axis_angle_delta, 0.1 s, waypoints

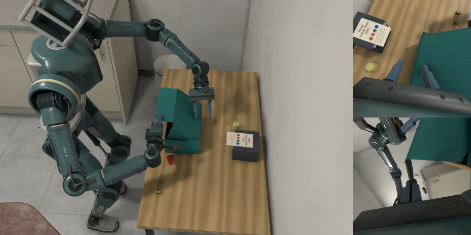R 410 -91 200, 1 100 0, -9 0 -100, 3. L 592 1 134, 10 -49 -86, -100 -6 -8, 50. Base. Camera 605 -1126 1346, -8 67 -74, 100 9 -3

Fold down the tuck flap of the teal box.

right position: 0.2 0.0 -1.2; rotation: 0.00 -1.00 -0.04 13.5; gripper: 0.0
left position: -0.1 0.0 0.0; rotation: -0.32 0.60 -0.74 0.3; gripper: 5.0
base: 0.0 0.0 0.0
